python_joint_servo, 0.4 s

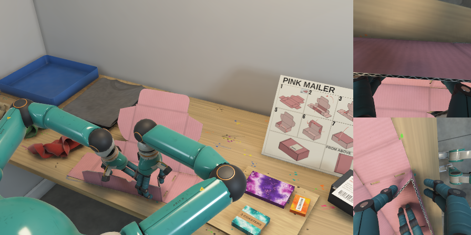R joints 124 63 -75 113 100 -90 -93, 471 -105 55, 4 0 -100, -99 15 -4, 54, tips 0 -39 145, 12 32 146, -12 32 147. L joints 124 51 -80 117 76 -87 11, 504 37 21, 37 1 -93, -11 99 -3, 103, tips 0 61 146, 12 -60 146, -12 -59 147. Torso joints 312. Base. Camera -271 -629 954, 71 41 -57, 47 -88 -4
right.servo_j([2.172, 1.097, -1.315, 1.977, 1.750, -1.568, -1.619])
right.gripper.move(0.054)
right.move_thumb(0.000, -0.039, 0.145)
right.move_index(0.012, 0.032, 0.146)
right.move_middle(-0.012, 0.032, 0.147)
left.servo_j([2.168, 0.888, -1.398, 2.037, 1.321, -1.511, 0.199])
left.gripper.move(0.103)
left.move_thumb(0.000, 0.061, 0.146)
left.move_index(0.012, -0.060, 0.146)
left.move_middle(-0.012, -0.059, 0.147)
torso.move(0.312)
base.move(0.000, 0.000, 0.000)

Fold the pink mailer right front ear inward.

right.servo_j([2.171, 1.081, -1.312, 1.976, 1.751, -1.575, -1.662])
right.gripper.move(0.047)
right.move_index(0.012, 0.024, 0.146)
right.move_middle(-0.012, 0.024, 0.147)
left.servo_j([2.149, 0.882, -1.413, 2.031, 1.306, -1.496, 0.197])
left.gripper.move(0.105)
left.move_thumb(0.000, 0.060, 0.146)
left.move_index(0.012, -0.064, 0.146)
